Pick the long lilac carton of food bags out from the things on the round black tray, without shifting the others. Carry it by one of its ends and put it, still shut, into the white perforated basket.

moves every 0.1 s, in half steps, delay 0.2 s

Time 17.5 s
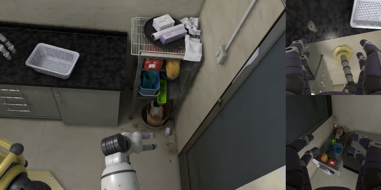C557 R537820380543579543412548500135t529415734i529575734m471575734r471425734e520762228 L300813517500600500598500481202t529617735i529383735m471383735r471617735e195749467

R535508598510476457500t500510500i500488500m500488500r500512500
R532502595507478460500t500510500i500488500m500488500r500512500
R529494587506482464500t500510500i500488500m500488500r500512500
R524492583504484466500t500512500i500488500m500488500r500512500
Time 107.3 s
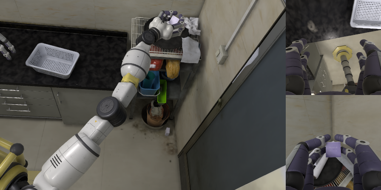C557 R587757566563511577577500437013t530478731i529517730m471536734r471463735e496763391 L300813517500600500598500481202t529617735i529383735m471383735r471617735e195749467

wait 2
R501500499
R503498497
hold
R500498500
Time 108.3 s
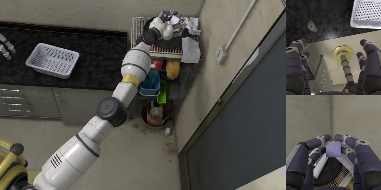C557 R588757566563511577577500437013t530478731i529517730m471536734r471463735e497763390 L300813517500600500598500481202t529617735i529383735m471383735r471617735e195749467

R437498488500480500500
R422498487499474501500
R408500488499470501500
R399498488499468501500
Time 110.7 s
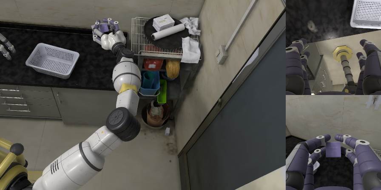C557 R466776554451511587587499549013t530478731i529517730m471536734r471463735e509743366 L300813517500600500598500481202t529617735i529383735m471383735r471617735e195749467

R402536497500470500500
R402538497500470500500
R402538497501470501500
R402538497501470501500
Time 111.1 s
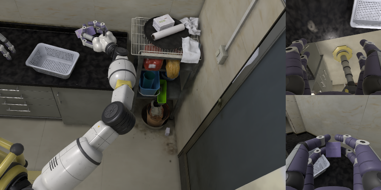C557 R441785552431512571572500569013t530478731i529517730m471536734r471463735e502749379 L300813517500600500598500481202t529617735i529383735m471383735r471617735e195749467

R404536498500472500500
R402538497500470500500
R399540497501470501500
R401542498501472501500
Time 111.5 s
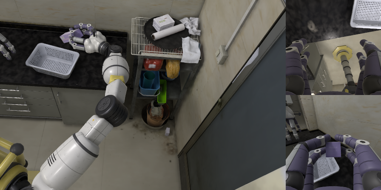C557 R423793550419513557557500582013t530478731i529517730m471536734r471463735e495754388 L300813517500600500598500481202t529617735i529383735m471383735r471617735e195749467

R404536498500474503500
R412532498500476503500
R422532499500478500500
R435528500500482500500
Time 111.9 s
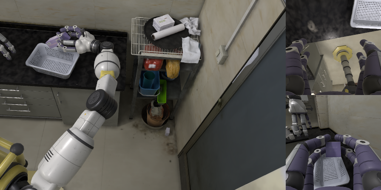C557 R401801549408513538538500592013t530478731i529517730m471536734r471463735e481765401 L300813517500600500598500481202t529617735i529383735m471383735r471617735e195749467

R452520499501486501500
R467512500501492501500
R486506501500496503500
hold
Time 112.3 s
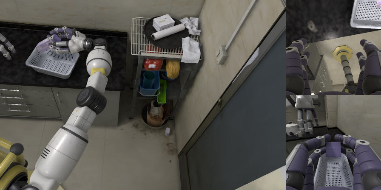C557 R385807547404513524524500597013t530478731i529517730m471536734r471463735e466776412 L300813517500600500598500481202t529617735i529383735m471383735r471617735e195749467

R500500500
hold
R500504500
R499522501
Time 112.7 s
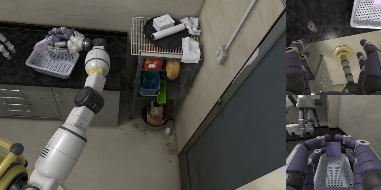C557 R384808547403512522523500597013t530478731i529517730m471536734r471463735e466777412 L300813517500600500598500481202t529617735i529383735m471383735r471617735e195749467

R499548501
R493570502
R493582502
R494590500
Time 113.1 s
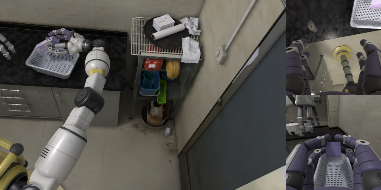C557 R384815547403513522523500597013t530478731i529517730m471536734r471463735e465782413 L300813517500600500598500481202t529617735i529383735m471383735r471617735e195749467

R496592502
R499584501
R500572500499502499500
R500562500497502489500
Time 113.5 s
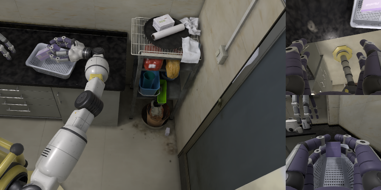C557 R382834548403512522522500597013t530478731i529517730m471536734r471463735e463795415 L300813517500600500598500481202t529617735i529383735m471383735r471617735e195749467

R497554500495500476500
R497544500493500469500
R503538500492500468500
R508538500492500465500
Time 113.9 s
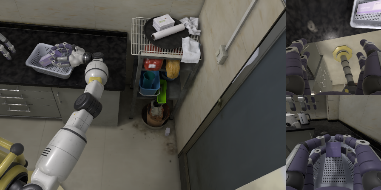C557 R382848548405522522523500597013t530478731i529517730m471536734r471463735e461795416 L300813517500600500598500481202t529617735i529383735m471383735r471617735e195749467

R507536498493500466500
R501520499495500479500
hold
R500502500498500496500
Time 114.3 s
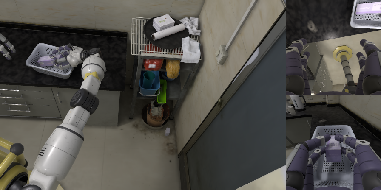C557 R384856547411542520522500597013t530478731i529517730m471536734r471463735e457788417 L300813517500600500598500481202t529617735i529383735m471383735r471617735e195749467

hold
hold
hold
hold
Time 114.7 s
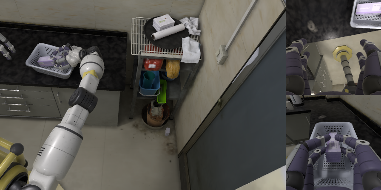C557 R384857547413546520523500597013t530478731i529517730m471536734r471463735e456786417 L300813517500600500598500481202t529617735i529383735m471383735r471617735e195749467

hold
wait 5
R500510500498500493500
R499522501497500486500
R496530502495500479500
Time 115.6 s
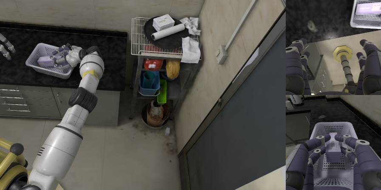C557 R384857547413546520523500597013t530478731i529517730m471536734r471463735e456786417 L300813517500600500598500481202t529617735i529383735m471383735r471617735e195749467

R496534502495500476500
R499534501495500476500
R499536501496500477500
R499534501496500480500
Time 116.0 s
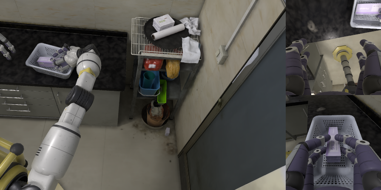C557 R384864547420557518522500597013t530478731i529517730m471536734r471463735e451784418 L300813517500600500598500481202t529617735i529383735m471383735r471617735e195749467

R500528500497502486500
R501520499498502490500
R501514499
R500506500500500497500
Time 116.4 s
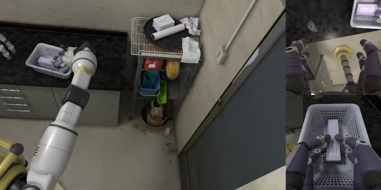C557 R384872547429568516523500597013t530478731i529517730m471536734r471463735e446783420 L300813517500600500598500481202t529617735i529383735m471383735r471617735e195749467

R500502500500500497500
hold
hold
hold
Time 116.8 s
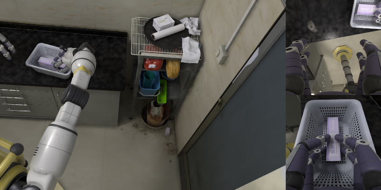C557 R384873547430569516523500597013t530478731i529517730m471536734r471463735e445783420 L300813517500600500598500481202t529617735i529383735m471383735r471617735e195749467

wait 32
Rt500496501i500505502m500488497r500512497
Rt500488502i500515503m500497498r500504498
Rt500482503i500522504m500505500r500496500
Rt500484502i500520503m500506500r500495500
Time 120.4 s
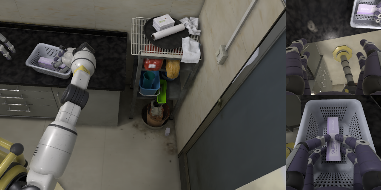C557 R384873547430570516523500597017t530476732i529519731m471536735r471463735e445783420 L300813517500600500598500481202t529617735i529383735m471383735r471617735e195749467

Rm500506500r500495500
Rm500503500
Rm500501500r500499500
hold
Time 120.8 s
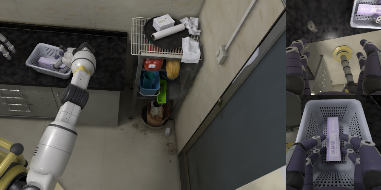C557 R385873547430570517523500597057t530458734i529541734m471542734r471458734e445783420 L300813517500600500598500481202t529617735i529383735m471383735r471617735e195749467

R501490499
R504476498
R508458500
R513446498
R520434496499500499500
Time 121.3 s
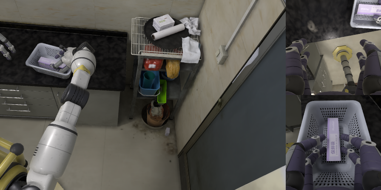C557 R385870547430570517523500597058t530458734i529541734m471543734r471458734e446779419 L300813517500600500598500481202t529617735i529383735m471383735r471617735e195749467

R525426493
R535420492
R542422490
R548422490
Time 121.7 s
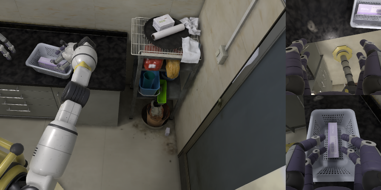C557 R390855546431570517523500597058t530458734i529542734m471543734r471458734e449769416 L300813517500600500598500481202t529617735i529383735m471383735r471617735e195749467

R545426487
R542428490
R539436490
R532448492
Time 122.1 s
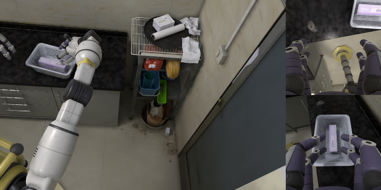C557 R400838544431570517524499597058t530458734i529542734m471543734r471458734e454761412 L300813517500600500598500481202t529617735i529383735m471383735r471617735e195749467

R525458493
R514476497
R504492498
hold
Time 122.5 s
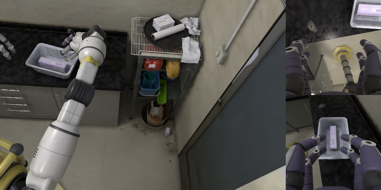C557 R406827542431570517523500597058t530458734i529542734m471543734r471458734e455758411 L300813517500600500598500481202t529617735i529383735m471383735r471617735e195749467

hold
hold
hold
hold
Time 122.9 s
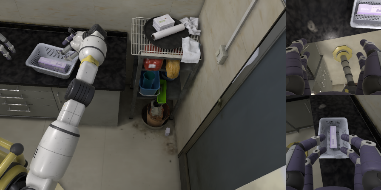C557 R406827542431570516523500597058t530458734i529542734m471543734r471458734e455758411 L300813517500600500598500481202t529617735i529383735m471383735r471617735e195749467

hold
hold
hold
hold
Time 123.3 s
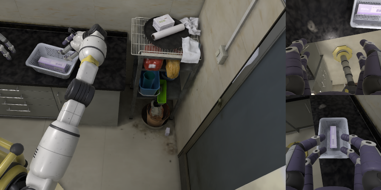C557 R406827542431570516523500597058t530458734i529542734m471543734r471458734e455758411 L300813517500600500598500481202t529617735i529383735m471383735r471617735e195749467

hold
hold
hold
hold
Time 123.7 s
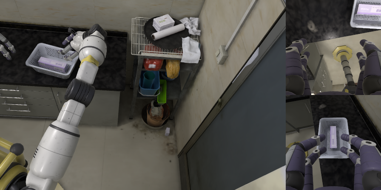C557 R406827542431570516523500597058t530458734i529542734m471543734r471458734e455758411 L300813517500600500598500481202t529617735i529383735m471383735r471617735e195749467

done
